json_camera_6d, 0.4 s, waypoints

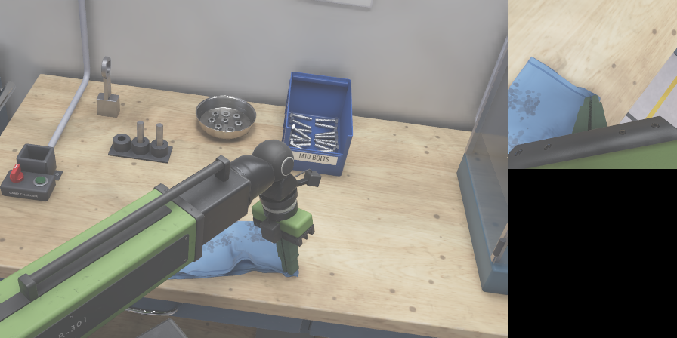R 71 188 1282, 15 79 59, 74 30 -60, 2. Camera 987, 10 -76 -65
{"arm": {"position": [0.071, 0.188, 1.282], "rotation": [0.651, -0.529, 0.544, 0.744, 0.302, -0.596], "gripper": 0.002}}

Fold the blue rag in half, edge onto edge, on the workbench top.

{"arm": {"position": [0.071, 0.189, 1.282], "rotation": [0.651, -0.529, 0.544, 0.744, 0.303, -0.596], "gripper": 0.015}}
